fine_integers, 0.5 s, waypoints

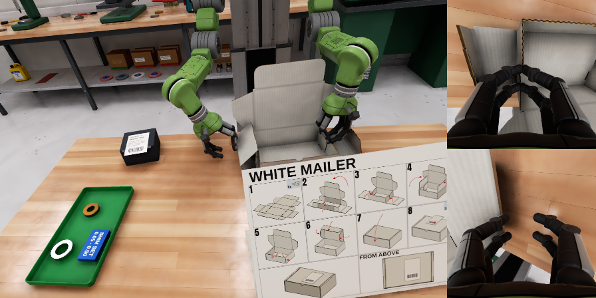R 463 -163 57, -4 45 -89, 7 -89 -45, 39, tips 18 -27 147, 18 28 146, -18 28 147, -18 -27 146. L 468 166 80, 4 -14 -99, 8 -99 14, 0, tips 18 6 145, 18 -4 145, -18 -7 146, -18 3 145. Base. Camera 1128 -104 601, -77 -8 -63, -2 99 -10
46326,-16290,5734,-26679,-1117,257,3881,1850,-2707,14654,1842,2775,14635,-1842,2814,14655,-1842,-2670,14631,46804,16630,7958,29972,1208,483,0,1800,555,14542,1842,-436,14509,-1842,-678,14602,-1842,270,14534,0,0,0

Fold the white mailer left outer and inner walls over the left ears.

45987,-11997,7926,-26530,-1117,252,3949,1850,-2746,14662,1842,2757,14636,-1842,2816,14656,-1842,-2891,14658,46621,16705,7222,29990,1222,384,0,1860,103,14367,1842,176,14323,-1842,83,14256,-1842,-573,14189,14,2,-1
